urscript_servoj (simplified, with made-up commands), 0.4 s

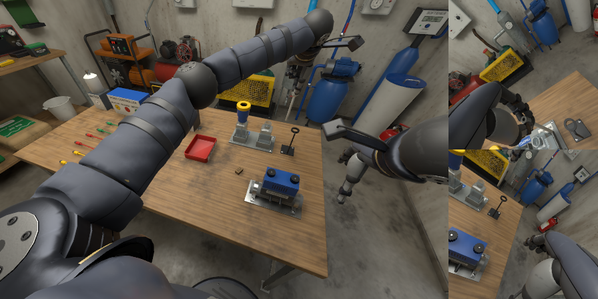R joints 110 40 -93 130 -109 88 -89, 445 -97 262, 0 0 -100, 100 0 0, 96, tips 15 -12 123, 21 106 124, 4 106 125, -13 107 122, -28 104 102. L joints 97 9 -77 49 58 -80 49, 743 80 300, 0 0 -100, -98 -18 0, 5, tips 15 -35 124, 23 -54 126, 6 -57 125, -10 -41 57, -22 -41 51. Torso joints 693. Base. Camera 121 36 585, 61 33 -72, 47 -88 0
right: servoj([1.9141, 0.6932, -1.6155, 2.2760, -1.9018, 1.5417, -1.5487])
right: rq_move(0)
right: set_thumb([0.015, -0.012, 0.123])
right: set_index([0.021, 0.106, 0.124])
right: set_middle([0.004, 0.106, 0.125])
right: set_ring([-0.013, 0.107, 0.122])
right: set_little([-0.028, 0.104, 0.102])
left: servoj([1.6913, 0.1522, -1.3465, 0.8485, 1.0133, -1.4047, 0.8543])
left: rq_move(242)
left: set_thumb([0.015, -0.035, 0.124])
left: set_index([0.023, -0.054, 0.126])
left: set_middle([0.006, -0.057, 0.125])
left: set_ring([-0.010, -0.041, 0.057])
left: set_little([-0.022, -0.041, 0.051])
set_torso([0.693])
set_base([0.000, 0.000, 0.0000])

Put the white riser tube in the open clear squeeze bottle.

right: servoj([1.9167, 0.6938, -1.6133, 2.2737, -1.8978, 1.5426, -1.5521])
left: servoj([1.6680, 0.3407, -1.3385, 1.0267, 1.0316, -1.4118, 0.8365])
left: rq_move(255)
left: set_thumb([0.016, -0.046, 0.121])
left: set_index([0.023, -0.049, 0.124])
left: set_middle([0.006, -0.051, 0.123])
left: set_ring([-0.010, -0.042, 0.056])
left: set_little([-0.021, -0.041, 0.051])
set_torso([0.691])
set_base([0.000, 0.000, 0.0001])
